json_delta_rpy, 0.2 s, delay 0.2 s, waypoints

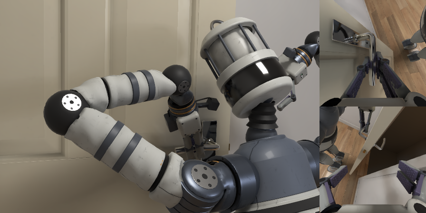R 290 -246 1131, 24 71 -66, 89 10 44, 120. L 257 32 1015, 27 -50 -82, -85 28 -45, 14. Camera -716 901 1335, 78 -61 -16, -61 -79 3

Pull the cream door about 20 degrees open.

{"right": {"position": {"x": -0.1, "y": -0.2, "z": -0.2}}, "left": {"position": {"x": -0.8, "y": -0.3, "z": 0.0}, "rotation": {"roll": 0.0, "pitch": 0.1, "yaw": 0.2}, "grip": 0.27}}
